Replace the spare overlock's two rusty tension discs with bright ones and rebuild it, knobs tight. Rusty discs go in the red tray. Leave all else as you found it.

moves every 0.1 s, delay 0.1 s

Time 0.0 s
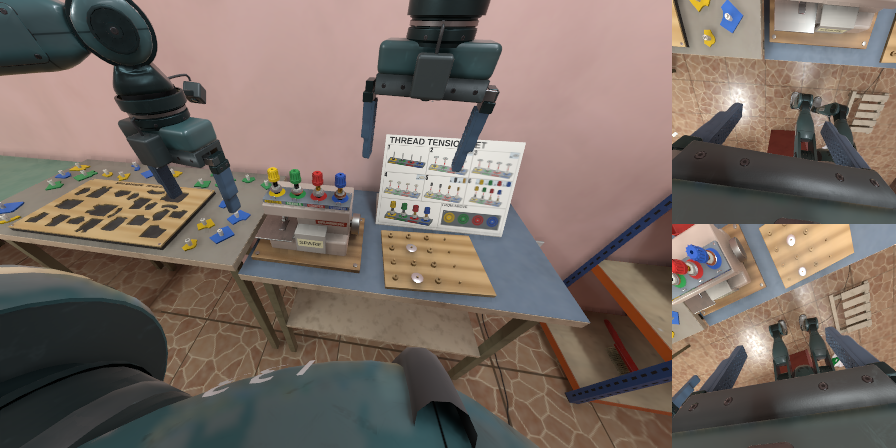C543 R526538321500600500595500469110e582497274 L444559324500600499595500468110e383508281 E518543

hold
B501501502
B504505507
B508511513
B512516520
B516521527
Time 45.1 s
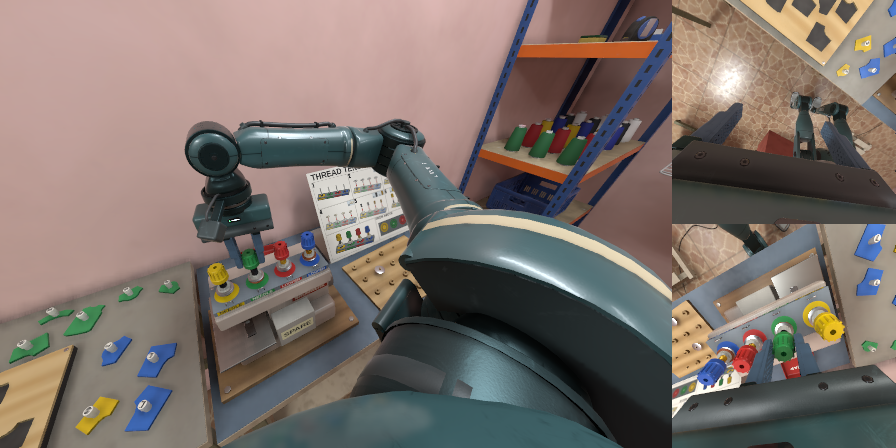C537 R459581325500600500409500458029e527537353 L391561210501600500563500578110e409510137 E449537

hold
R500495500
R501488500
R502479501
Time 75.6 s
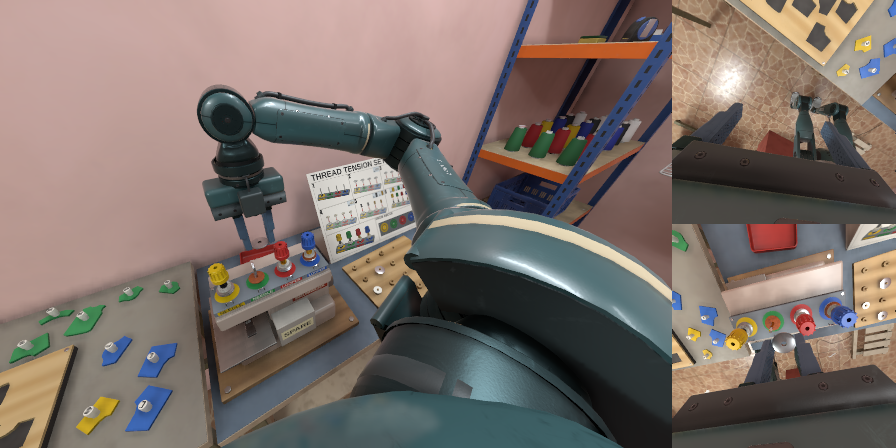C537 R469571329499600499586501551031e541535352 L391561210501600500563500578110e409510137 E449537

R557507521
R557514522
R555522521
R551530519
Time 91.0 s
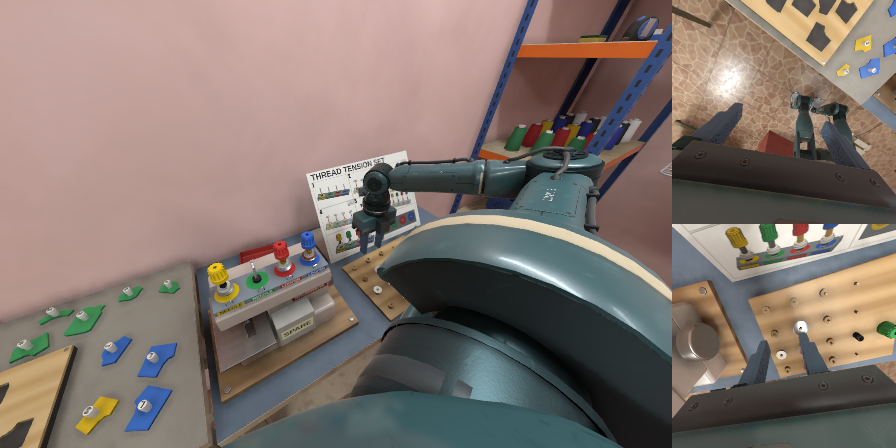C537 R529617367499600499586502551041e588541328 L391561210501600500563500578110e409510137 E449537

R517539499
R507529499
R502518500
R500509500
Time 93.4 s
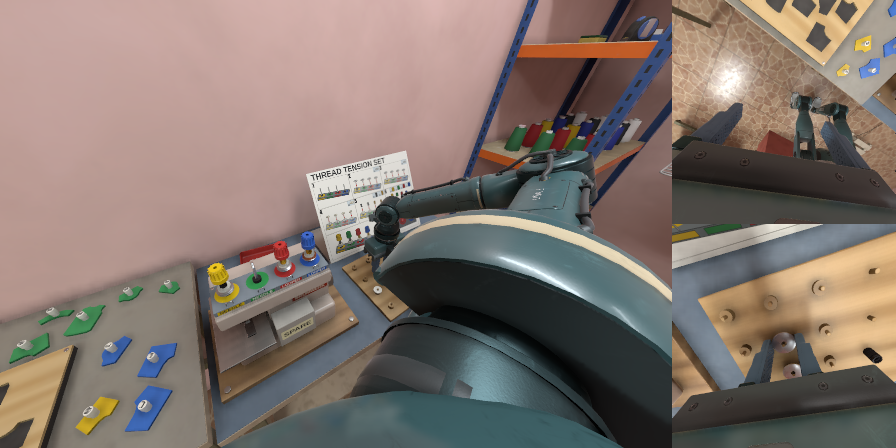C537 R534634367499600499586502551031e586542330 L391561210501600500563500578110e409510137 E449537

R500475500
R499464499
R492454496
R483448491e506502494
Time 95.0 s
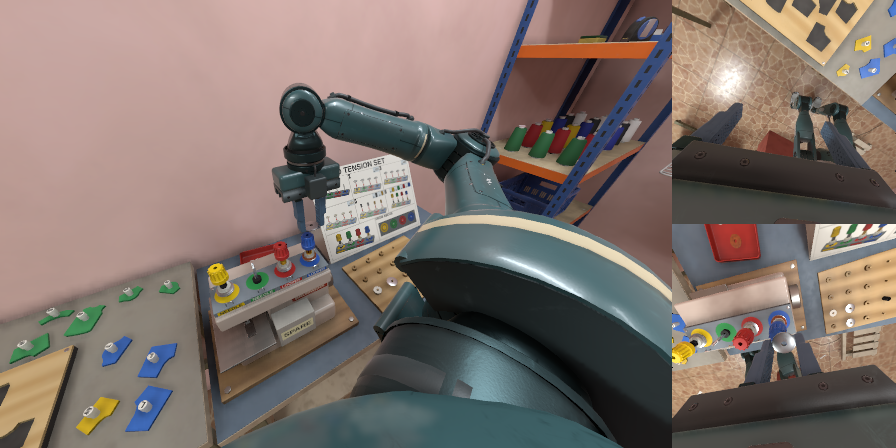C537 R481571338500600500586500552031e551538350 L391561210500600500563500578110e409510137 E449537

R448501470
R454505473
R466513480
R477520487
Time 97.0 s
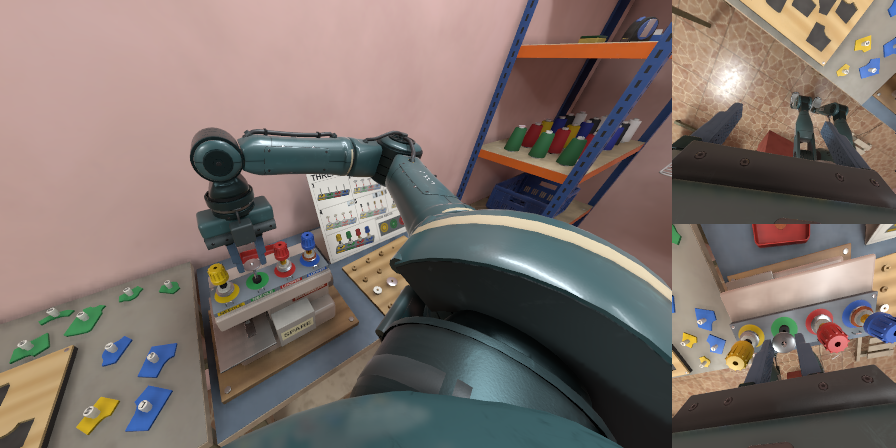C537 R459585325499600499586501552031e527543353 L391561210501600500563500578110e409510137 E449537

R500521500
R500516500
R500510500
hold
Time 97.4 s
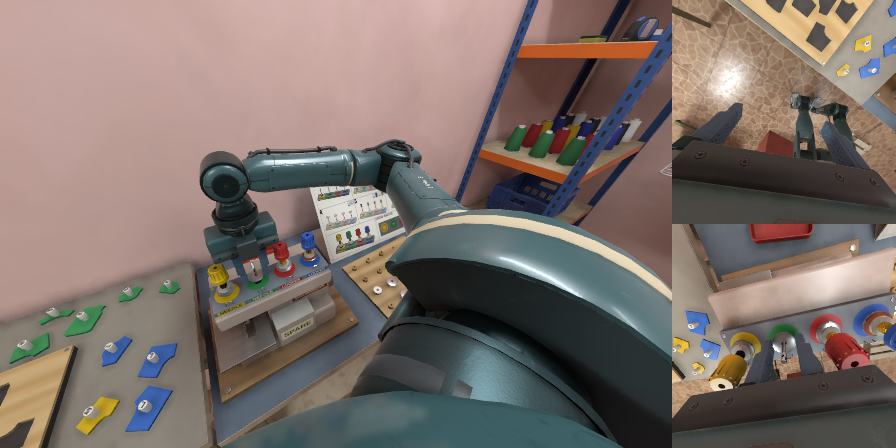C537 R459592325499600499586501552031e528546353 L391561210501600500563500578110e409510137 E449537

hold
R500500500
hold
R500500500500500500510
hold
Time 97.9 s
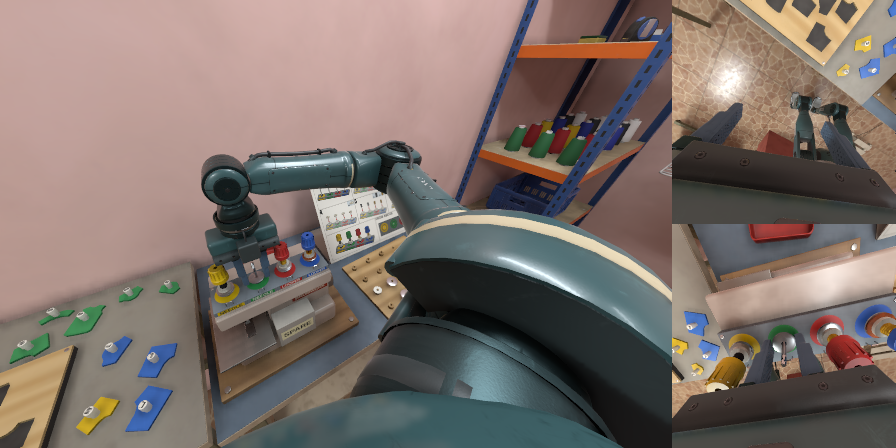C537 R459592325499600499586501552036e528546353 L391561210501600500563500578110e409510137 E449537

hold
hold
R500499500
R500494500e499493500
R500488500
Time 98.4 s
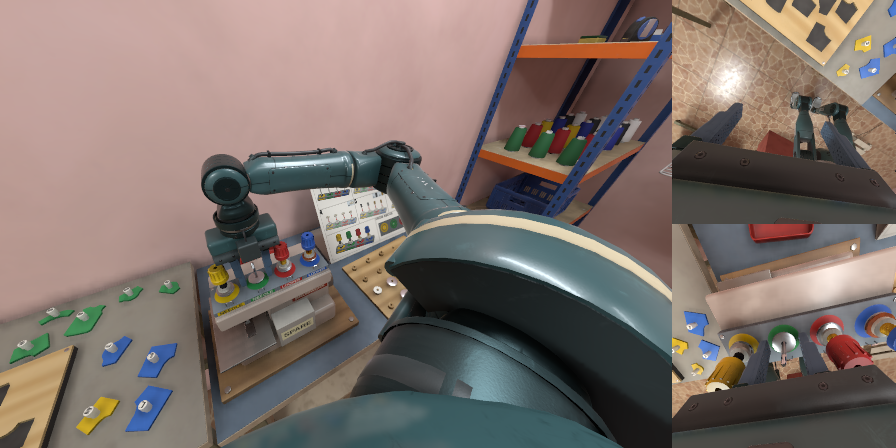C537 R459592325499600499586501552041e528545353 L391561210501600500563500578110e409510137 E449537

R500480500
R500474500
R500469500
R500468500
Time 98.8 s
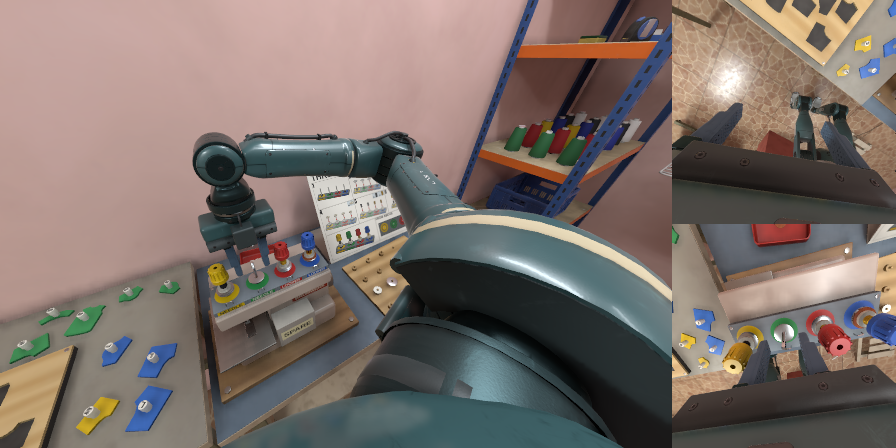C537 R459581325499600499586501552041e527540353 L391561210501600500563500578110e409510137 E449537

R504470502
R511475505
R525485510
R537494514
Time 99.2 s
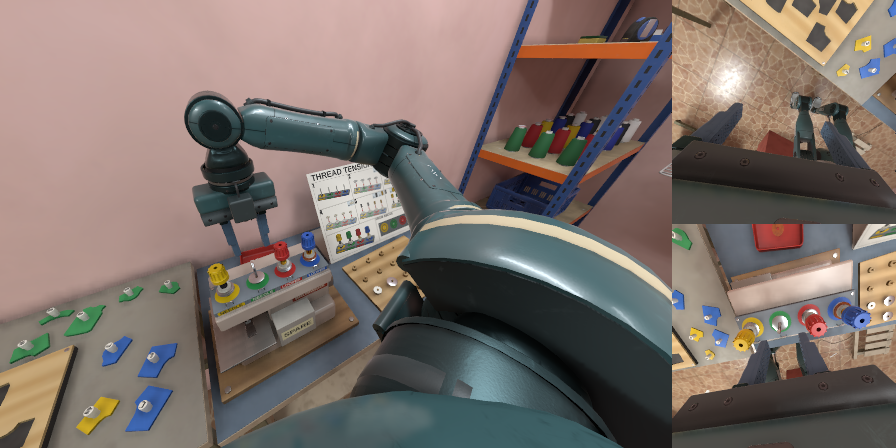C537 R464571327499600499586501552041e532537353 L391562210501600500563500578110e409510137 E449537

R548500519
R556503522
R559510522
R557518521
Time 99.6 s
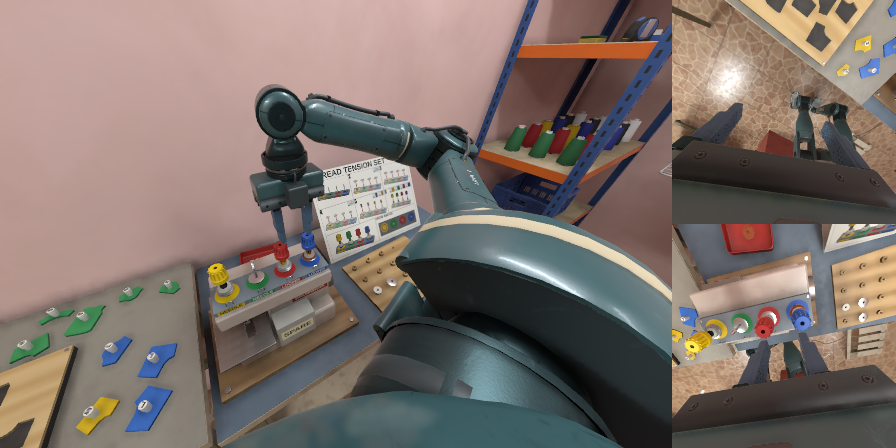C537 R486573336499600499586501552041e557540349 L391561210501600500563500578110e409510137 E449537

R554527521
R551534519
R548539518
R546542518e544499463
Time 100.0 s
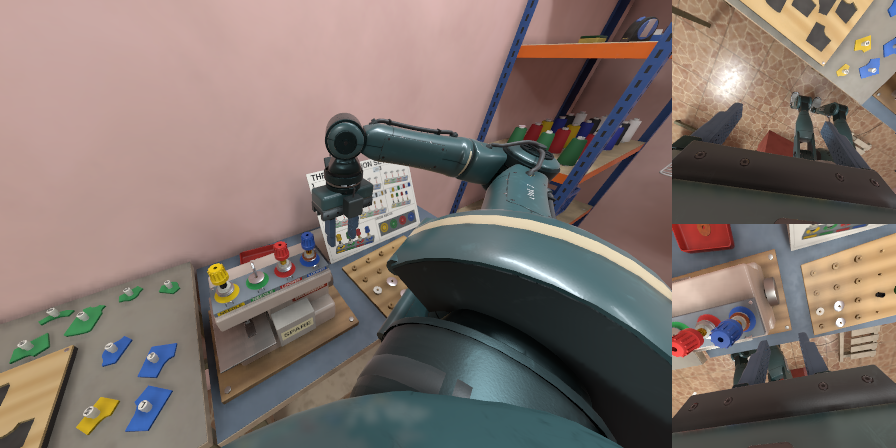C537 R508586344499600499586501552041e582541335 L391561210501600500563500578110e409510137 E449537

R545542517e536498465
R545542517e529496467
R545542517e524495470
R546543517e519495474
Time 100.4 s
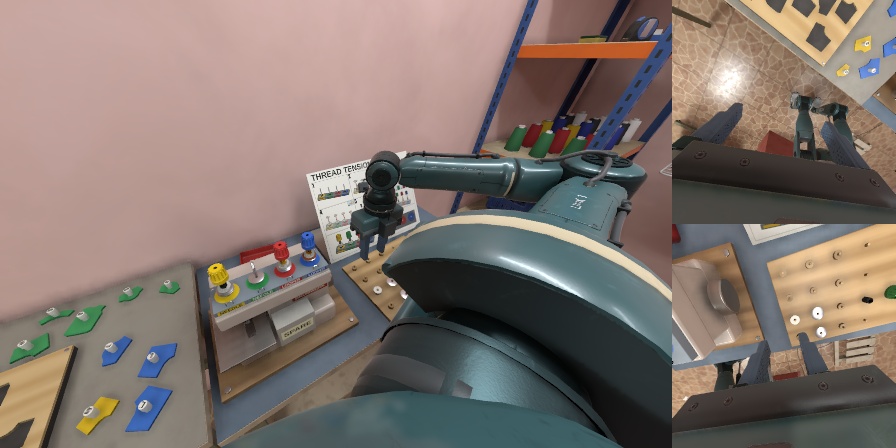C537 R527604351499600499586502552041e594540321 L391561210501600500563500578110e409510137 E449537

R540543515e511496483
R533544512e505498492
R520543507
R508538503
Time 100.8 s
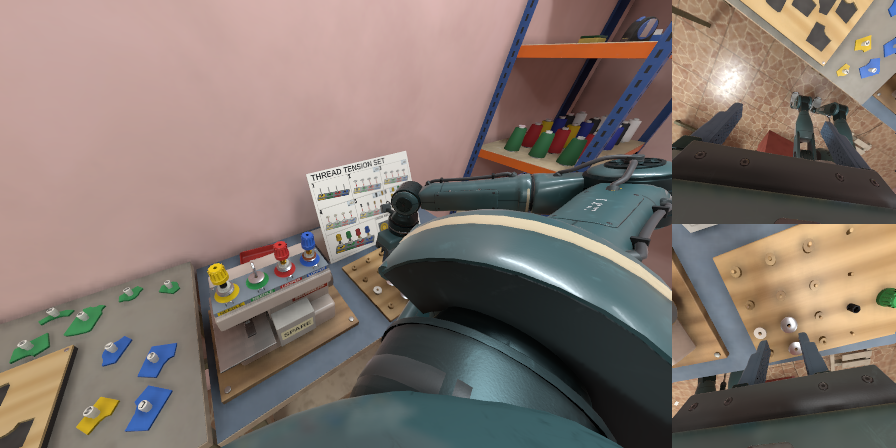C537 R540621356499600499586502551041e597539316 L391561210501600500563500578110e409511137 E449537

R502529501
R500517500
R500508499
hold
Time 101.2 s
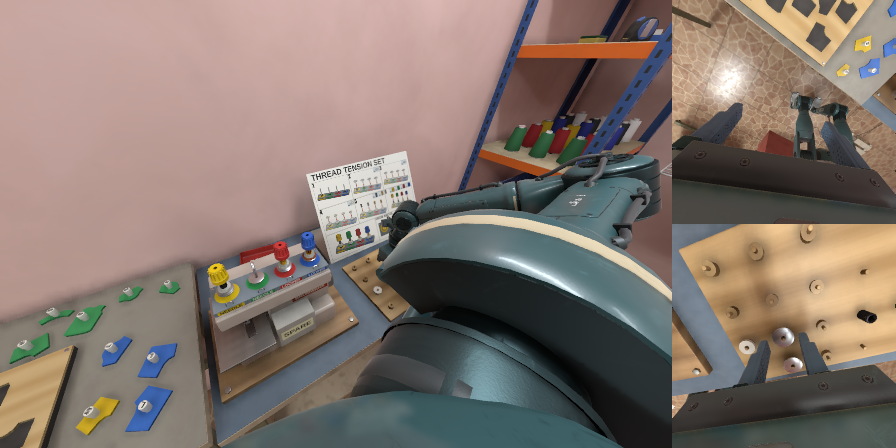C537 R541632356499600499586502551041e595539320 L391561210501600500563500578110e409510137 E449537

hold
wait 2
R499503500
R499507500
R500509500
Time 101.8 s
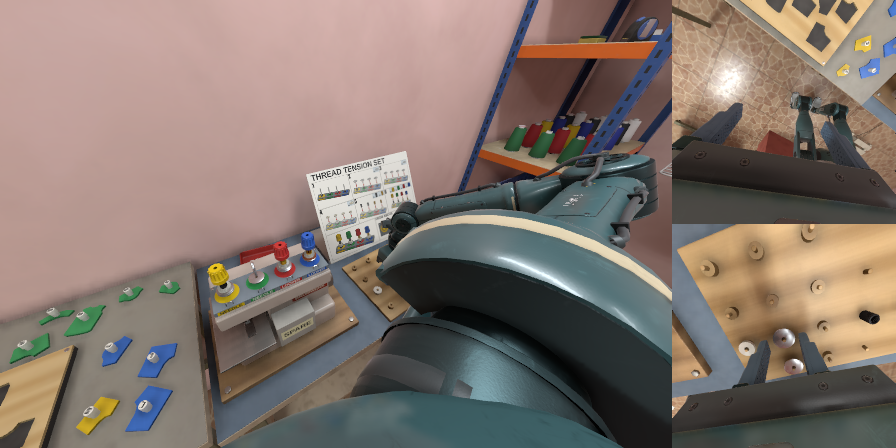C537 R541633356499600499586501551041e594539321 L391561210501600500563500578110e409510137 E449537

R500507500
R500504500
hold
hold
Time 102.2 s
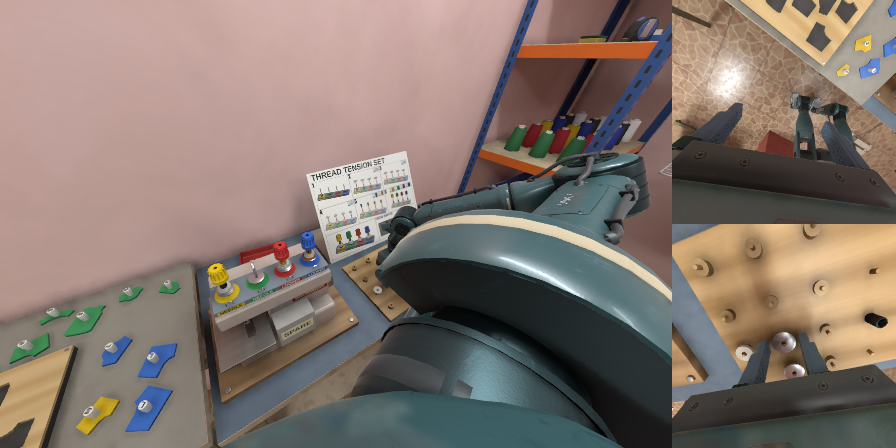C537 R541635356499600499586501551041e594540322 L391561210501600500563500578110e409510137 E449537

hold
R500500500500500500485
hold
hold
hold
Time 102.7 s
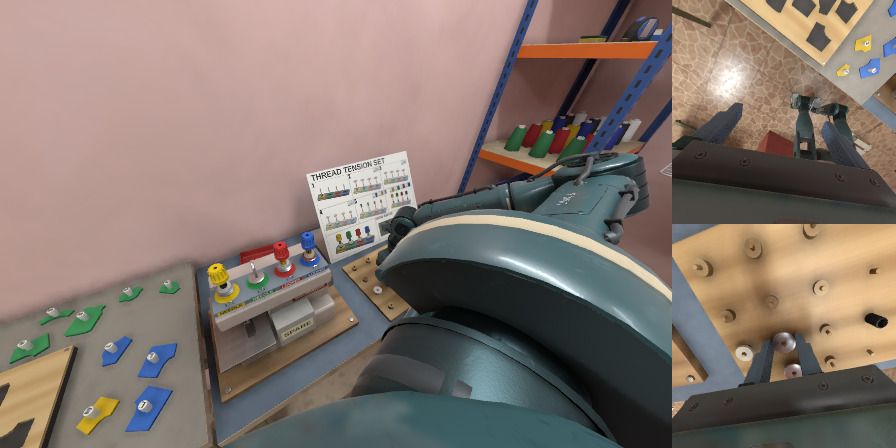C537 R541635356499600499586501551031e594540322 L391561210501600500563500578110e409510137 E449537

R500497500
R500492500500500500494
R500482500
R500470500
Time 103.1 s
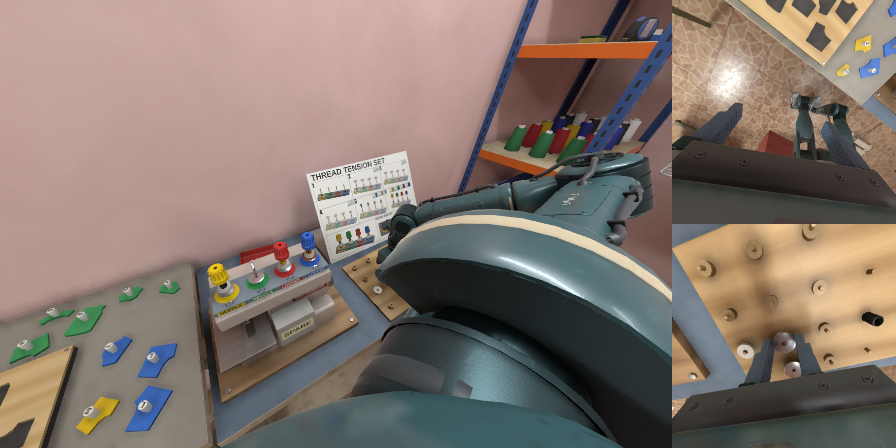C537 R541631356499600499586502551031e595539320 L391561210501600500563500578110e409510137 E449537

R495460498e509500486
R487454495
R475453491
R464455487
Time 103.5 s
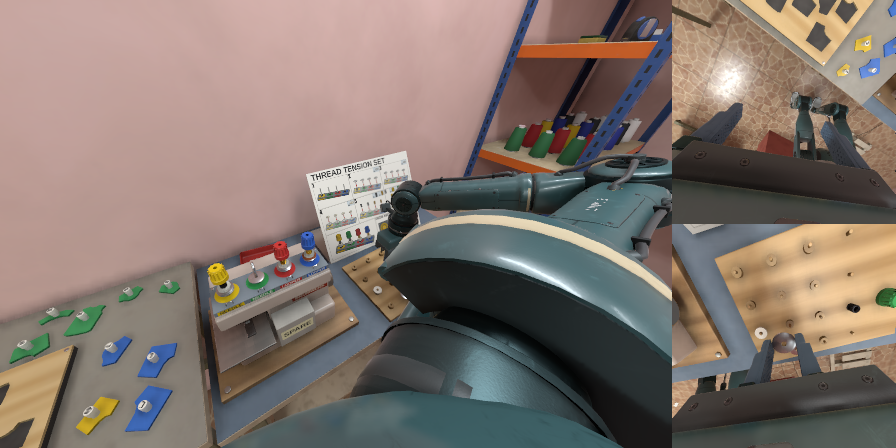C537 R535613354499600500586501551031e597539316 L391561210501600500563500578110e409510137 E449537

R456457484
R454458483
R453458483
R453458483
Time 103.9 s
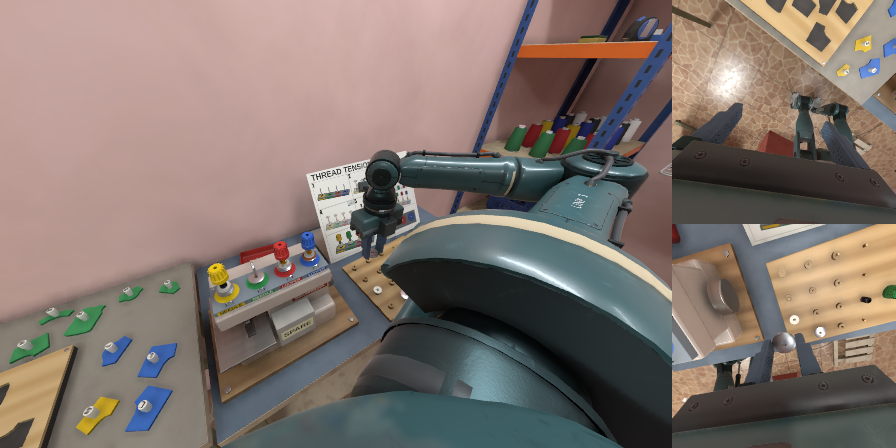C537 R517595347499600500586501552031e589541327 L391561210500600500563500578110e409510137 E449537

R453458482
R453459482
R451463482
R447469480e440493532
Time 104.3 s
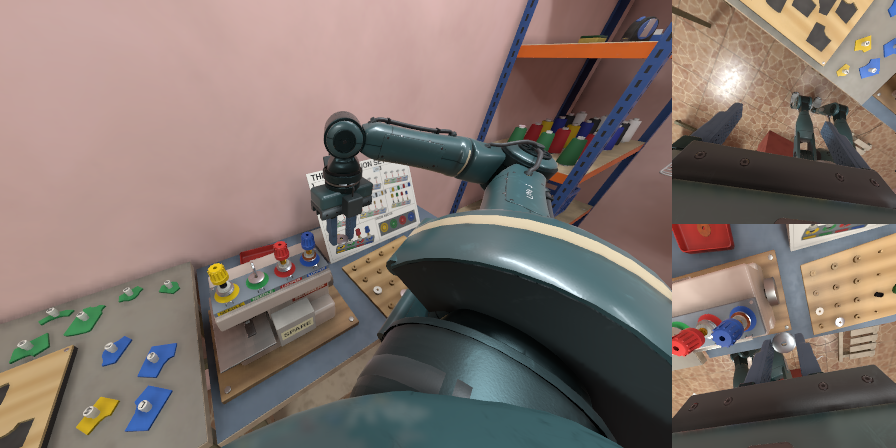C537 R497577340500600500586501552031e570541343 L391561210500600500563500578110e409510137 E449537

R444478479e436489527
R441486478
R443495478
R446500479
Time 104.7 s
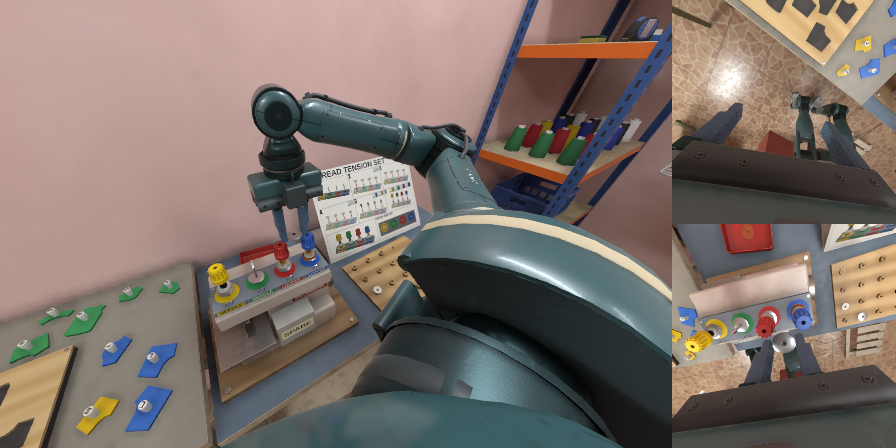C537 R474571331500600500586500552031e542538352 L391561210500600500563500578110e409510137 E449537

R456508483
R469518488
R483522494
R493519497
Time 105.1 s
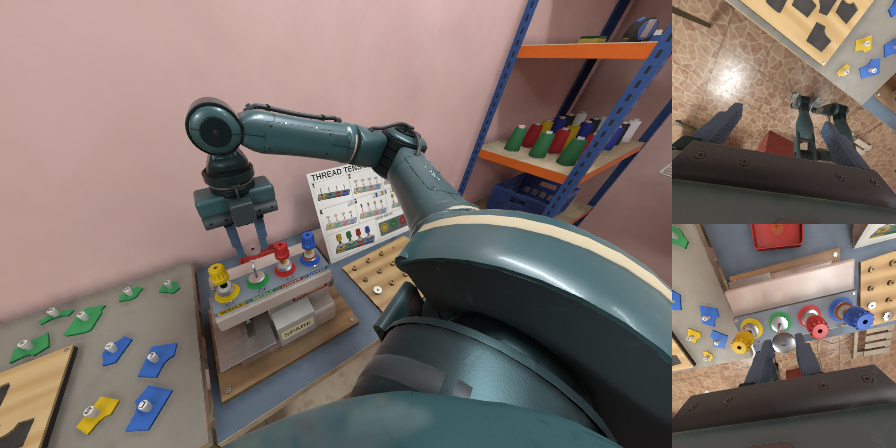C537 R460576325500600499586500552031e527539353 L391561210501600500563500578110e409510137 E449537

R498511499
R500505500
hold
hold
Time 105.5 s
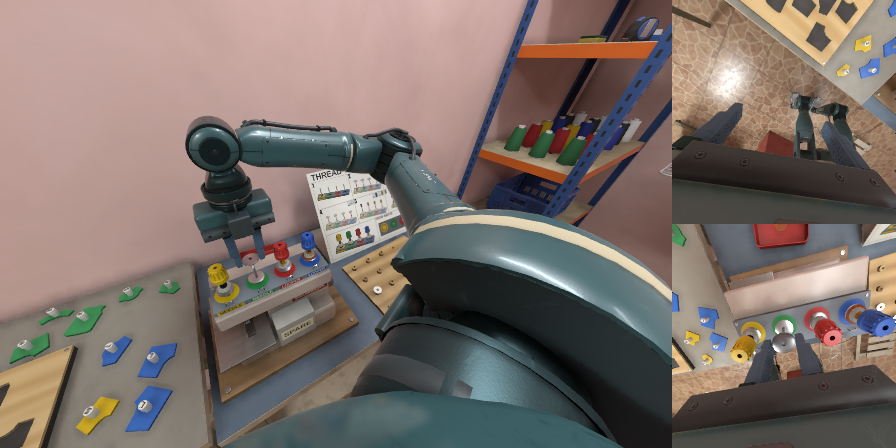C537 R459579325499600499586501552031e527541353 L391561210501600500563500578110e409510137 E449537

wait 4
R500501500
R500503500499500500500
R500506500
R500508500
R500512500
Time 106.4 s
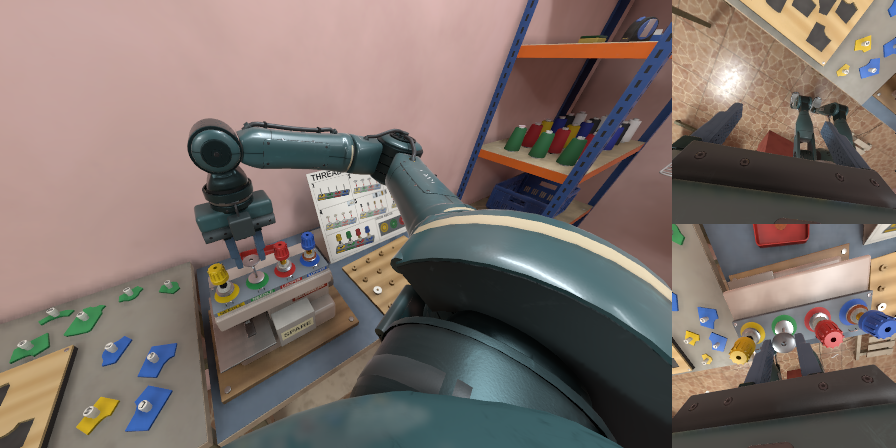C537 R459581325499600498586501552031e527542353 L391561210501600500563500578110e409510137 E449537

R500516500
R500519500
R500519500501500500500
R500515500
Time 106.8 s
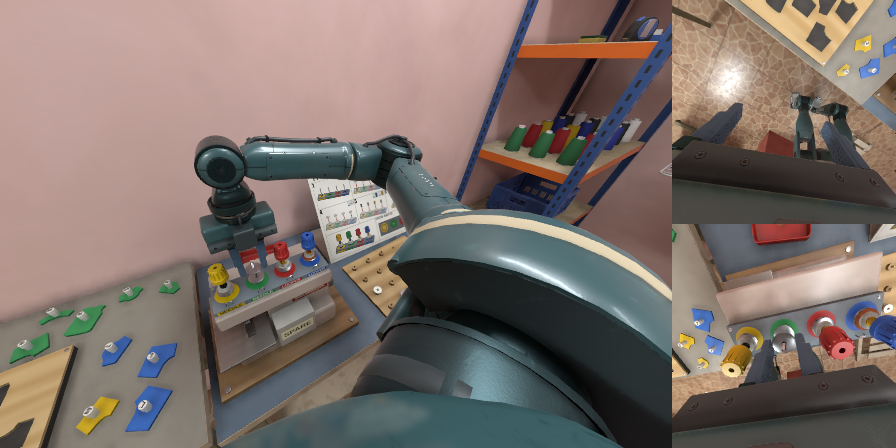C537 R459588325500600499586501552031e528545353 L391561210501600500563500578110e409510137 E449537

R500509499
hold
R500501500
hold
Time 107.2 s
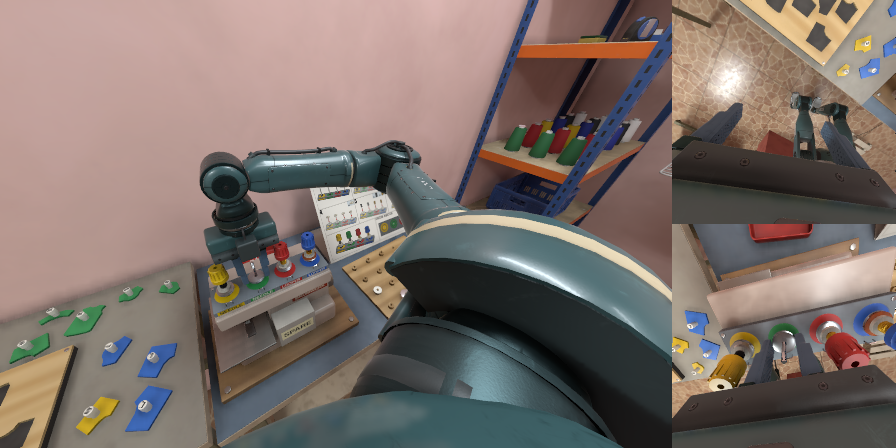C537 R459591325500600499586501552031e528546353 L391561210501600500563500578110e409510137 E449537

hold
hold
R500500500500500500510
hold
hold
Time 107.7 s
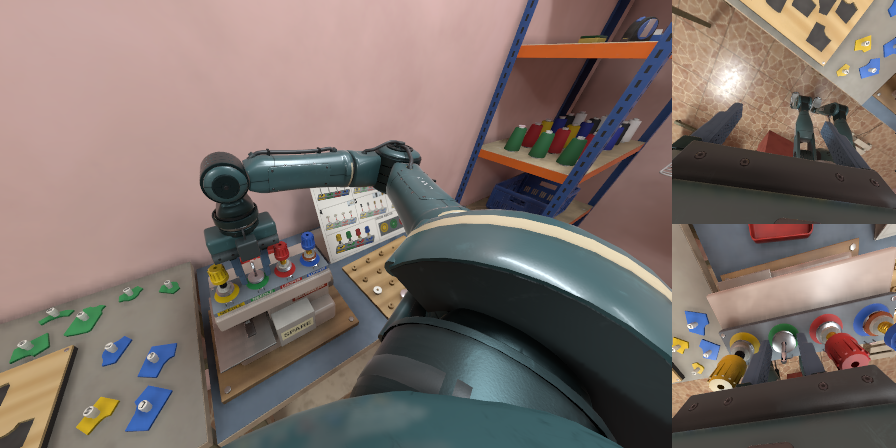C537 R459591325500600499586501552041e528546353 L391561210501600500563500578110e409510137 E449537

hold
R500497500e499494500
R500492500
R500484500
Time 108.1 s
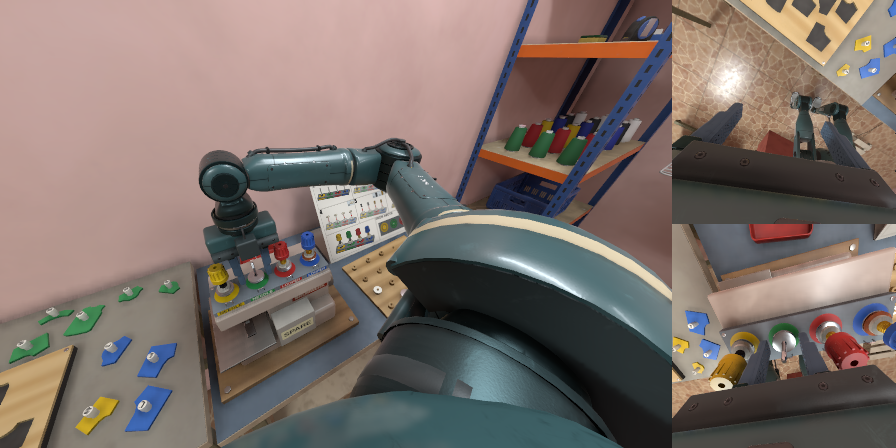C537 R459590325500600499586501552041e528543353 L391561210501600500563500578110e409510137 E449537

R500476500
R500471500
R500468500
R503469501
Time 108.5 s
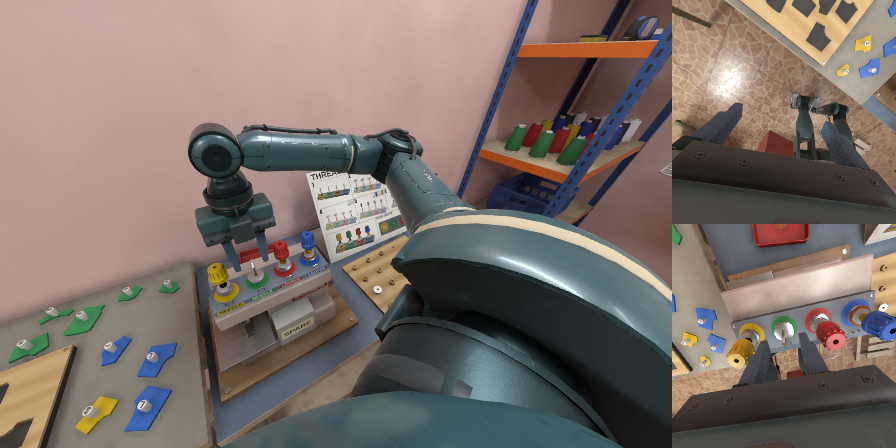C537 R459580325499600499586501552041e527541353 L391561210501600500563500578110e409510137 E449537

R509474503
R521483507500500500492
R534492512
R546500515
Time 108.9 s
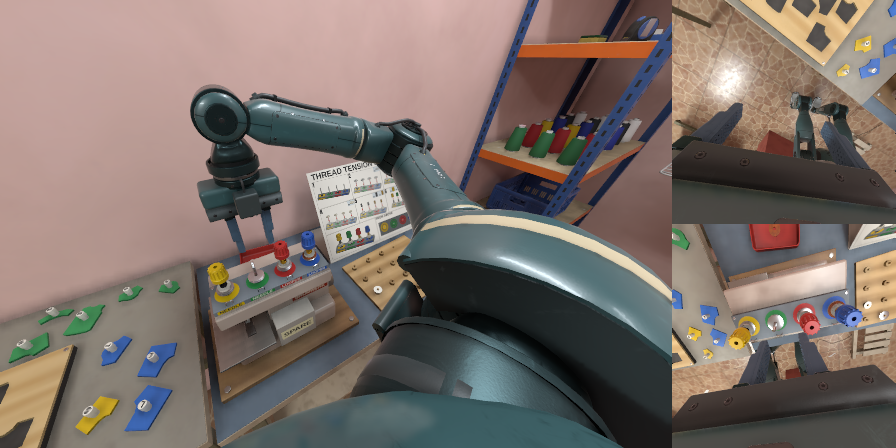C537 R465570327499600500586501552036e530537353 L391561210501600500563500578110e409510137 E449537

R554506518
R557514519
R554524518
R550534517
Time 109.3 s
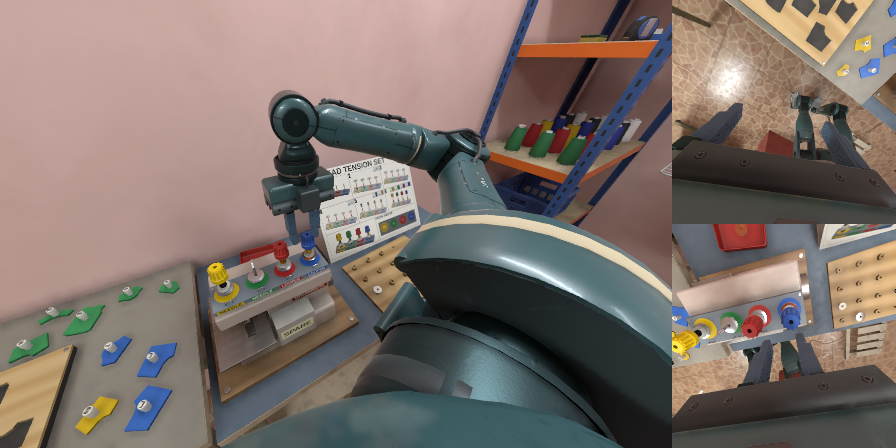C537 R490576335499600499586501552033e562541347 L391561210501600500563500578110e409510137 E449537

R546541515
R544545514
R542546514
R541546514
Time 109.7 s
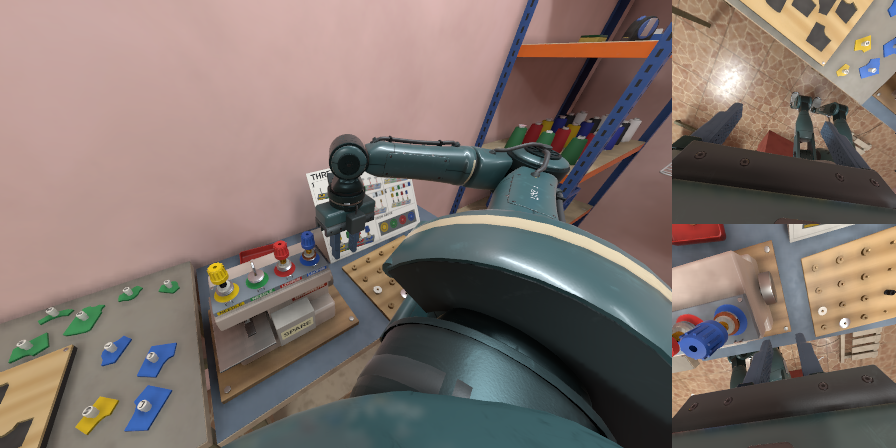C537 R509594341499600499586501552033e583541333 L391561210501600500563500578110e409510137 E449537

R542546514
R540547513e523494475
R534550511e514497484
R525549508
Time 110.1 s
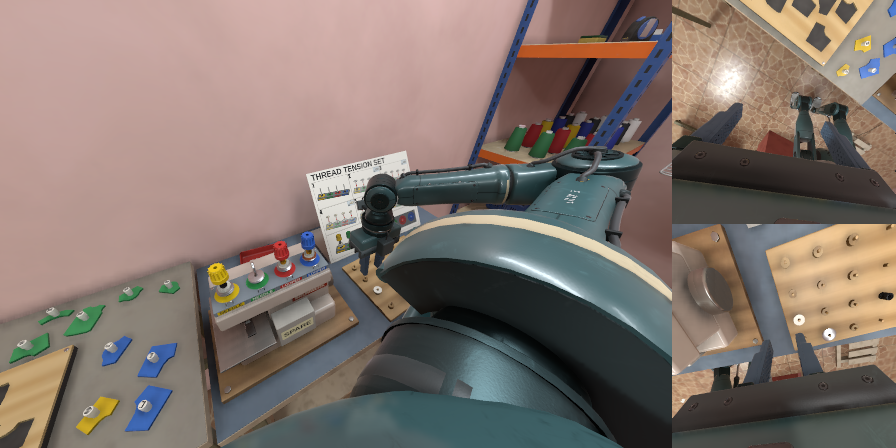C537 R525616347499600499586502551033e592539323 L391561210500600500563500578110e409510137 E449537

R516544504
R507533502
R502522501
R500512500
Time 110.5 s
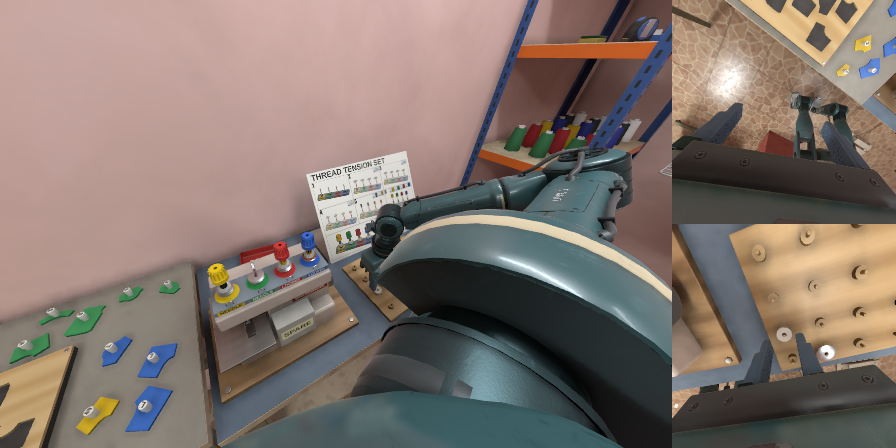C537 R529630348499600499586501551033e591539326 L391562210501600500563500578110e409510137 E449537

R500505500
hold
hold
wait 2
R500503500
